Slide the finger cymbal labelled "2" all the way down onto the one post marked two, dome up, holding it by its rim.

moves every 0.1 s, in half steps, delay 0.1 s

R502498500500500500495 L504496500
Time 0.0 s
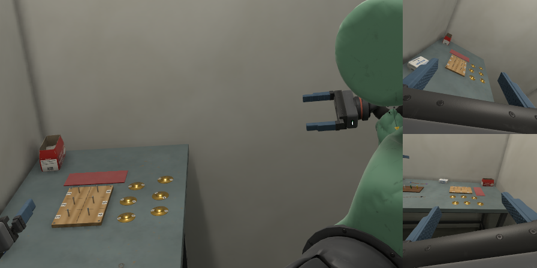C523 R561622571401507511508468594110e625719491 L394623462500507600596471502110e415650287

R490502501498502498500
R468508502496504496490
R444514506494506494500
R424520507491510491485e470502504
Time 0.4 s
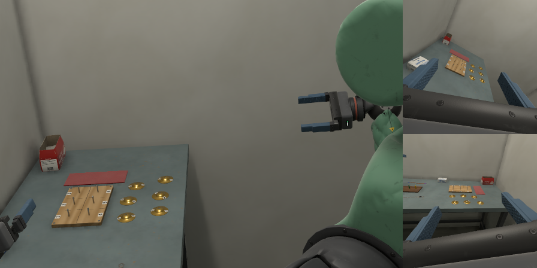C523 R556623571401509513510469595110e624719491 L394623462500507600596471502110e415650287

R412524508489512489500e462500506
R406524508487512489495e458500509
R402526508487512489500e455498511
R402526508487514487495e449496513
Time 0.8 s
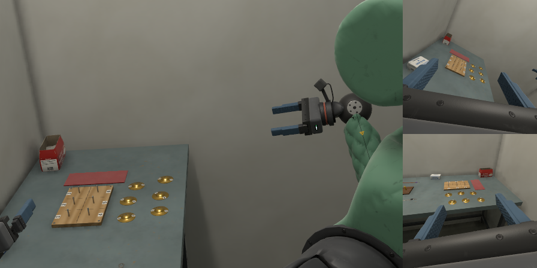C523 R536629573404518520515476596090e617719492 L394623462500507600596471502110e414650287

R402528508487514487500e445494514
R402528508487512489496e441494512
R402532508487512489500e437494510
R404532508487514487497e434492508
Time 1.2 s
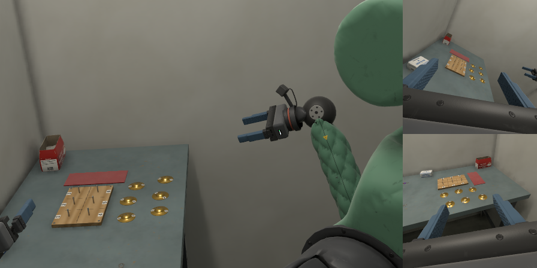C523 R515635575408529526522484596081e607718494 L394623462500507600596471502110e415650287

R406536508487514487500e436492504
R408542508487512487500e436492500 L504496500
R410546506487512489500e436494496
R412548506487512489500e437494492
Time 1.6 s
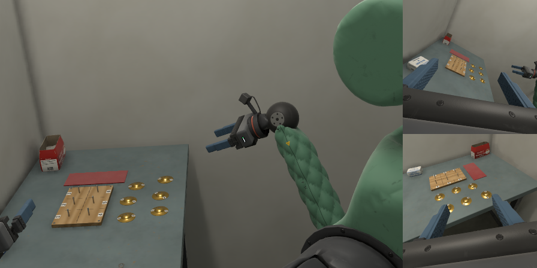C523 R494644577414540531529491595078e593716495 L394623462500507600596471502110e415650287

R414554508487514487500e435492490
R416558507487514487500e437492488
R422558505487512489500e443494488
R434552504489510491500e451494489
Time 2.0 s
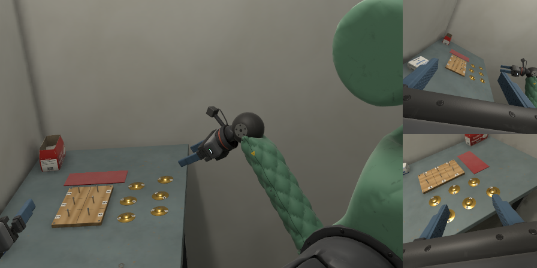C523 R475656579421551534538497593078e581715493 L394623462500507600596471502110e415650287

R450544503491508493500e459494491
R462534502494508494500e480492503
R478520501496504496500e499492514
R494508502e503494512
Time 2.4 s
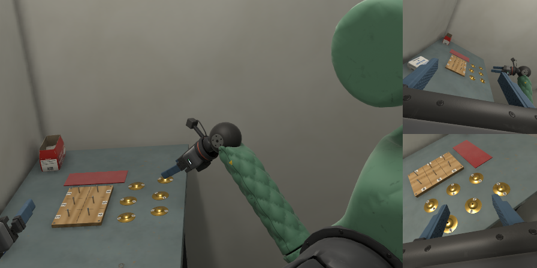C523 R464665580426557536543500590078e574714492 L394623462500507600596471502110e414650287

hold
R502498500500500500500
R502496498500500500497
R494506502
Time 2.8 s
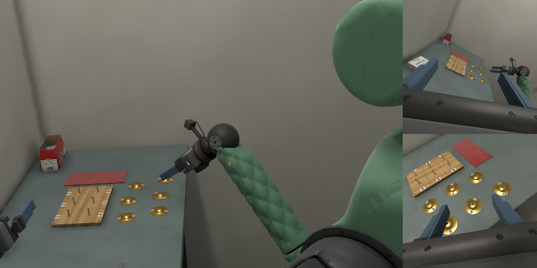C523 R464666580426558535543500590078e575714493 L394623462500507600596471502110e415650287

R483524509500500500494
R469542514
R461556517
R465560514e485502485
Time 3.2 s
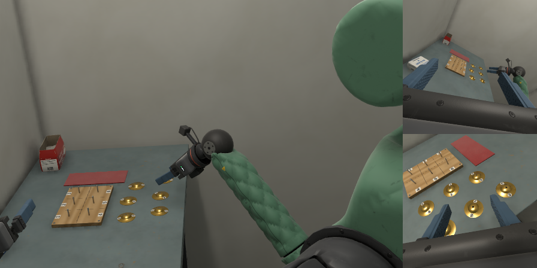C523 R459672582426558535543500590072e574714493 L394623462500507600596471502110e414650287

R477552510
R488536505
R496528504
R498516504
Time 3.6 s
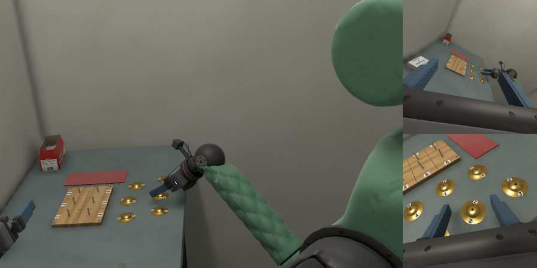C523 R454683584426558535543500590072e573715490 L394623462500507600596471502110e414650287

R500504502
R502498500
hold
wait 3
R506494500
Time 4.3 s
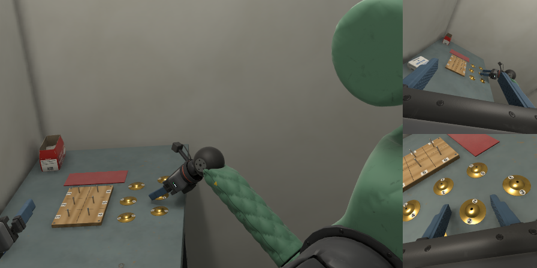C523 R453684584426558535543500590072e573715490 L394623462500507600596471502110e415650287

hold
hold
hold
R502500500500500500493
R502502502
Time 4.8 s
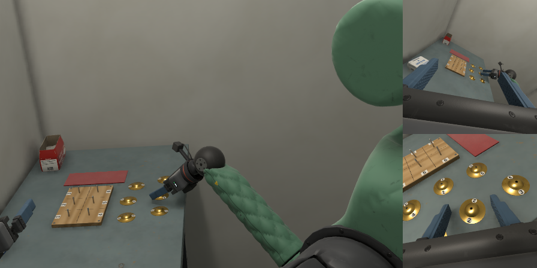C523 R454684584426558535543500590072e574715490 L394623462500507600596471502110e414650287

R502506502
R500508500
R500506500
R502504500
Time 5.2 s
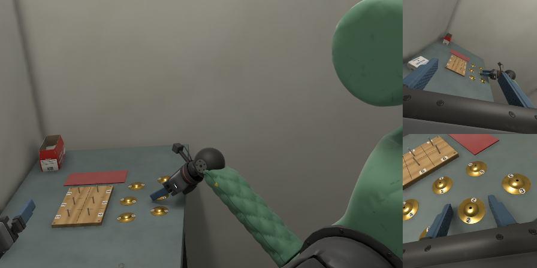C523 R454686584426558535543500590065e574715489 L394623462500507600596471502110e414650287

R504504500
R502504500
R502504500
R502506500
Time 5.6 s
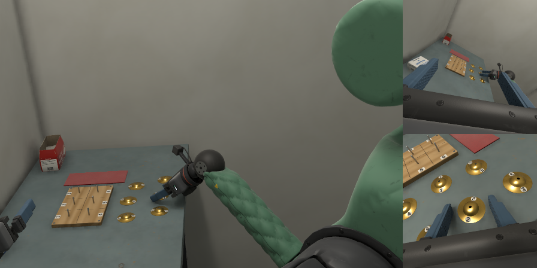C523 R453687584426558535543500590065e574716489 L394623462500507600596471502110e414650287

R502498500
hold
hold
hold
